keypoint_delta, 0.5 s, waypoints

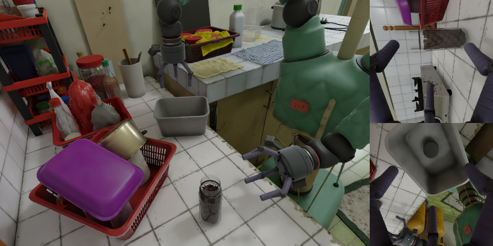R -55 337 718, 0 100 1, -2 -1 100, 102. L 134 435 342, -96 18 -22, 4 85 52, 102. Camera 1232, -4 59 81, 100 7 0

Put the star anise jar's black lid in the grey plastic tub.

done
